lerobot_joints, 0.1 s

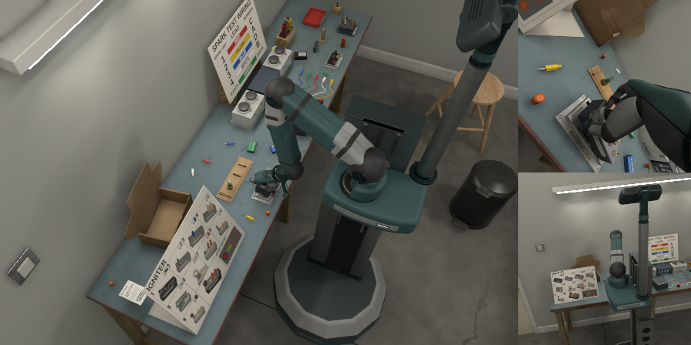R joints 100 62 136 -56 -25, -4 -359 66, -27 -3 -96, 16 -99 -1, 13, tips 35 31 104, 16 74 108, 6 44 74. Torso joints 791. Base. Camera 932 33 1614, -52 -23 -82, -40 91 0
{"j1.pos": 100.3, "j2.pos": 61.8, "j3.pos": 135.5, "j4.pos": -56.4, "j5.pos": -24.8, "grip.pos": 14, "thumb_x.pos": 34.8, "thumb_y.pos": 31.0, "thumb_z.pos": 103.7, "index_x.pos": 16.3, "index_y.pos": 74.0, "index_z.pos": 108.1, "middle_x.pos": 6.0, "middle_y.pos": 43.9, "middle_z.pos": 74.5, "t1.pos": 790.6, "forward.pos": 0.0, "left.pos": 0.0, "turn_left.pos": 0.0}

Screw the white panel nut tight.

{"j1.pos": 100.1, "j2.pos": 62.0, "j3.pos": 134.9, "j4.pos": -56.2, "j5.pos": -25.7, "grip.pos": 14, "thumb_x.pos": 17.3, "thumb_y.pos": 30.5, "thumb_z.pos": 106.2, "index_x.pos": 16.3, "index_y.pos": 72.5, "index_z.pos": 107.4, "middle_x.pos": 6.4, "middle_y.pos": 43.8, "middle_z.pos": 75.0, "t1.pos": 790.3, "forward.pos": 0.1, "left.pos": 0.0, "turn_left.pos": 0.0}
